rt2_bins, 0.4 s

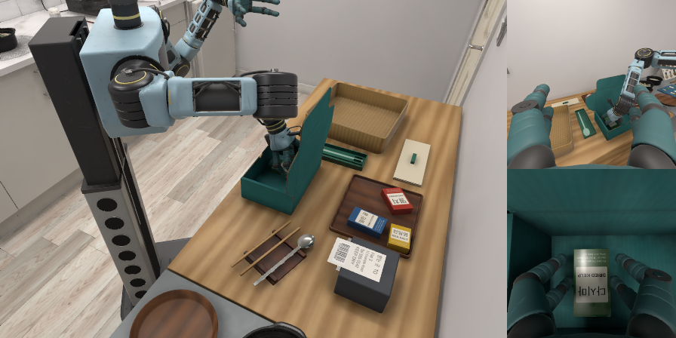R 465 -92 33, 35 -29 -89, -63 -78 0, 66, tips 19 -41 131, 19 41 131, -19 35 131, -19 -34 131. L 419 229 405, 46 -88 -7, -89 -46 -4, 112, tips 19 66 131, 19 -66 131, -19 -66 131, -19 66 131. Base. Camera 183 -888 730, 14 75 -65, 98 -19 0

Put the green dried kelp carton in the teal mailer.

0 127 129 138 128 128 128 89 128 126 128 128 131 128 128 135 128 128 120 128 128 128 128 128 128 128 0 128 128 128 128 128 128 128 128 128 128 128 128 128 128 128
